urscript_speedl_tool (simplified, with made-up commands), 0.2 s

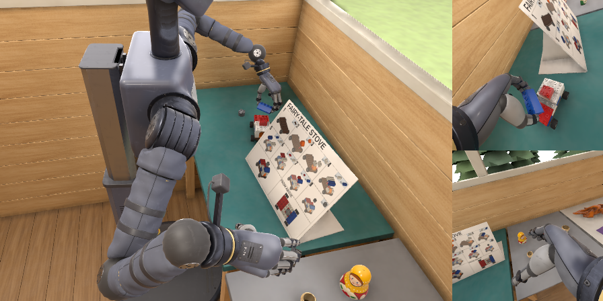R 112 580 392, 24 71 66, 94 0 -35, 96, tips 15 -12 123, 21 106 124, 4 106 125, -13 107 122, -28 104 102. L 213 816 1204, -11 99 -13, -80 0 61, 57, tips 15 -11 124, 23 -83 125, 6 -83 125, -10 -43 56, -22 -42 51. Base. Camera 1723, 3 67 74, 100 -5 0

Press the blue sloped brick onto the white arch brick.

right: speedl(in_tool([0.000, 0.000, 0.000, 0.00, 0.00, 0.00]), a=5)
right: rq_move(0)
right: set_thumb([0.000, 0.000, 0.000])
right: set_index([0.000, 0.000, 0.000])
right: set_middle([0.000, 0.000, 0.000])
right: set_ring([0.000, 0.000, 0.000])
right: set_little([0.000, 0.000, 0.000])
left: speedl(in_tool([0.051, -0.027, -0.008, 0.11, 0.00, -0.68]), a=5)
left: rq_move(142)
left: set_thumb([0.000, 0.000, 0.000])
left: set_index([0.000, 0.000, 0.000])
left: set_middle([0.000, 0.000, 0.000])
left: set_ring([0.000, 0.000, 0.000])
left: set_little([0.000, 0.000, 0.000])
set_base([0.000, 0.000, 0.00])
